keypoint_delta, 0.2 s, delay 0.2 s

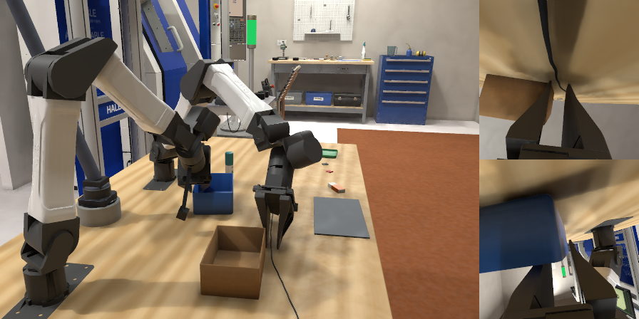R -109 370 959, 0 59 81, -100 1 -1, 27. L 69 409 752, -19 68 -71, 97 0 -26, 21. Camera 422, 0 29 96, 100 0 0

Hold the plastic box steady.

R500500500493500501505500501 L500500500495500501506500498
